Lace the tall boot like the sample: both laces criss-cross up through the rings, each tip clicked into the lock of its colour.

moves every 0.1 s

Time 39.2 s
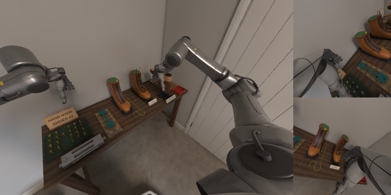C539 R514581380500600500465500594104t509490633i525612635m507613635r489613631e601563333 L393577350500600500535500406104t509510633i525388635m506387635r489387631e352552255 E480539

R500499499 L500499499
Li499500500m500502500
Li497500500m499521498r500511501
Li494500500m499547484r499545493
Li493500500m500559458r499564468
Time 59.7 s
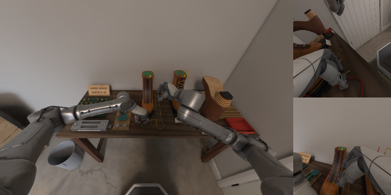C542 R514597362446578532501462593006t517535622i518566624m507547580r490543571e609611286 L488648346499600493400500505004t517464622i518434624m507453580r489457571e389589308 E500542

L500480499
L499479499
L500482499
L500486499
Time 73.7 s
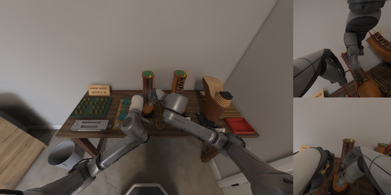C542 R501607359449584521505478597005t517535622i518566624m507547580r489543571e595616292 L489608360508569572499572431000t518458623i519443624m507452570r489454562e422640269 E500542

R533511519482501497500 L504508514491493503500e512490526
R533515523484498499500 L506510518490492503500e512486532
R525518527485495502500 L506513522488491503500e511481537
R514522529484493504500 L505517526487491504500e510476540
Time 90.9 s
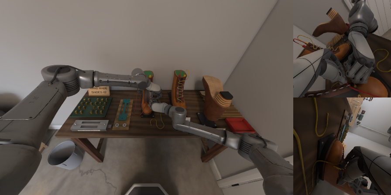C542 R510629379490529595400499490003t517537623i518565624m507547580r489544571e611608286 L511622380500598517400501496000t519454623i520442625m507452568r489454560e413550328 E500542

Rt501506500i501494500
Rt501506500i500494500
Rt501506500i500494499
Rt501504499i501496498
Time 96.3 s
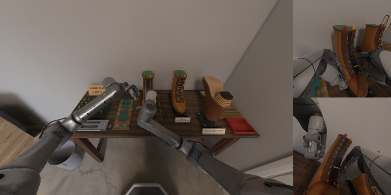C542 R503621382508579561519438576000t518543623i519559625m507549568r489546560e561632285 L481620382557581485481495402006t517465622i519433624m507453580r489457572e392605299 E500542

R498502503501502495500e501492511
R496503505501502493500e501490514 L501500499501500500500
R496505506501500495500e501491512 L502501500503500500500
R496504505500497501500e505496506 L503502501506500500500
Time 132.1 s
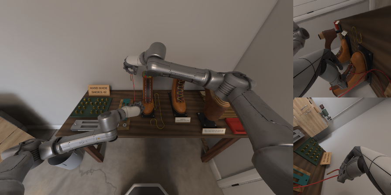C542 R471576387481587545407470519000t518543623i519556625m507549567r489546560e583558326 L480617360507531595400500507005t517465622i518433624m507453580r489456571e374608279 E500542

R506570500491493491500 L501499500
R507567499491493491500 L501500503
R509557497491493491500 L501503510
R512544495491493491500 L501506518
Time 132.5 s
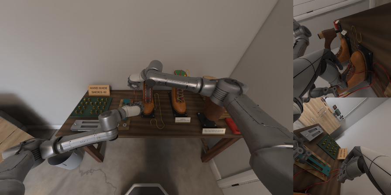C542 R474603387488594533402483513000t518543623i519556625m507549567r489546560e581564326 L480617361507531595400500507005t517465622i518433624m507453580r489456571e375608280 E500542

R514533493491493491500 L501508525
R515524492491494492500 L501508527
R512515494493496494500 L501506522
R508509495496497496500 L501503514500501500500
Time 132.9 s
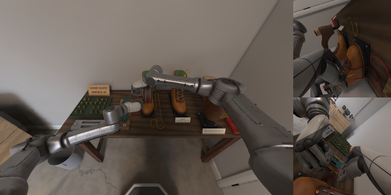C542 R480618383497598519400496504000t518543623i519556625m507549567r489546560e579564326 L480621373507531595400500507005t517465622i518433624m507453580r489456571e378608283 E500542

R504504497498498497500 L501501506
hold
hold
hold
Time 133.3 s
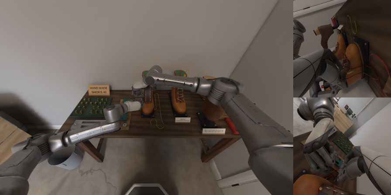C542 R481619383499599517400499502000t518543623i519556625m507549567r489546560e579563326 L480622375508531595400500508005t517465622i518433624m507453580r489456571e379608284 E500542

hold
hold
R500499500
hold
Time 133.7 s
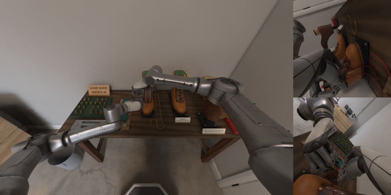C542 R481619383499599517400499502000t518543623i519556625m507549567r489546560e578563327 L480622375508531595400500508005t517465622i518433624m507453580r489456571e378608284 E500542

hold
hold
hold
L501500503
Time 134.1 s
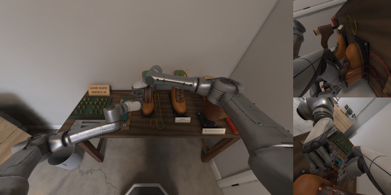C542 R481619383499599517400499502000t518543623i519556625m507549567r489546560e578563327 L480622375508531595400500508005t517465622i518433624m507453580r489456571e378608284 E500542

L502502508499499499500
L503504511498499499500
L502504511
L501503509
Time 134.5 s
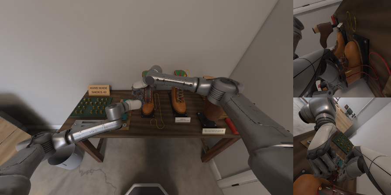C542 R481619383499599517400499502000t518543623i519556625m507549567r489546560e578563327 L481623379507533594400501507005t517465622i518433624m507453580r489456571e381608286 E500542

L501501506
hold
hold
Lt500498500i500502500
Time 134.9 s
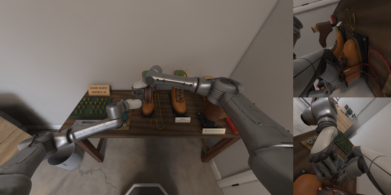C542 R481619383499599517400499502000t518543623i519556625m507549567r489546560e578563327 L481624381507533594400501507005t517465622i518433624m507453580r489456571e381608287 E500542

Lt501495500i501505500
hold
Lt501495500i501505500
Lt501495500i500505500
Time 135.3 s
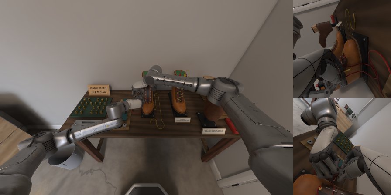C542 R481619383499599517400499502000t518543623i519556625m507549567r489546560e578563327 L481624381507533594400501507000t518459622i519439624m507453580r489456571e381608287 E500542

Lt501495500i500505500
Lt501495500i500505500
Lt500498499i500502499
Lt501495498i501506497m500500498r500500498
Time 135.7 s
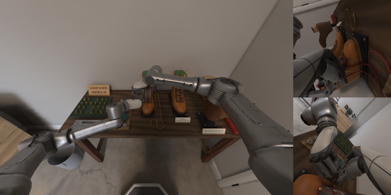C542 R481619383499599517400499502000t518543623i519556625m507549567r489546560e578563327 L481624381507533594400501507000t518457623i519441624m507453580r489456571e381608287 E500542

Lt501494498m500500496r500500497
Lt501496499i501504499r500500497
Lm500500496r500500497
Li501504498r500499497
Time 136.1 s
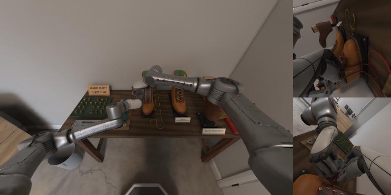C542 R481619383499599517400499502000t518543623i519556625m507549567r489546560e578563327 L481624381507533594400501507000t519456623i520442624m507453576r489456568e381608287 E500542

Lm500500498
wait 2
Rt501505498i501497497m500500502r500499502
Rt500497498i500504498m500499507r500498506
Rt499492499i499509499m500497509r500498507
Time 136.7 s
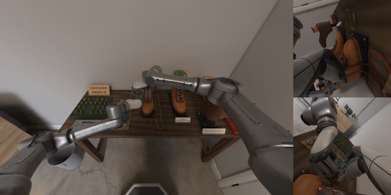C542 R481619383499599517400499502000t518544623i519557625m507549568r489546561e578563327 L481624381507533594400501507000t519456623i520442624m507453574r489455565e381608287 E500542

Rt499491499i499509499m500499509r500499506
Ri499507500r500499506
Ri500503500m500501504
hold
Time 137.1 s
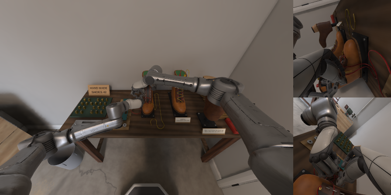C542 R481619383499599517400499502006t517535622i518567623m507547579r489543571e578563327 L481624381507533594400501507000t519456623i520442624m507453574r489455565e381608287 E500542

R501498498i500499500
R502495498t500501500
R504491498501501501500 L501499499
R509489499507503505500 L502498498497495498500
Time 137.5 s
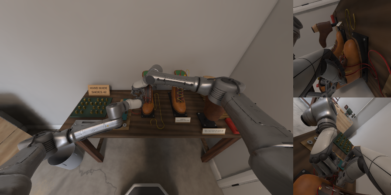C542 R481618383499598517400499502006t517535622i519566623m507547580r489543571e579563326 L481624381507533594400501507000t519456623i520442624m507453574r489455565e382608287 E500542

R515489500512505509500 L503496496493489496500
R520494500514509512500 L506492495489482494500
R523498499512514514500 L508490494485476492500
R523500498510517515500 L508490494485474489500t500495498i500504498m500500499
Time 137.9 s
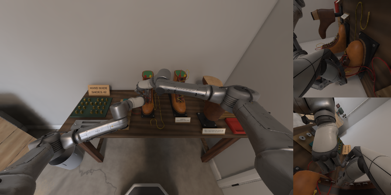C542 R488614384488593536403482514005t517535622i519566623m507547580r489543571e594571319 L482622379489547587402510482000t519456623i520442624m507453574r489455565e389613289 E500542

R523500497508519515500 L508490495488473486500i501505498m500499498r500500499
R522499495505520515500 L508491496492472483500t501494498r500499498e549530497
R522497495502521515500 L508492497497472481500i501506497m500499498e553530493
R521497495498521514500 L509492499501472480500e555529488
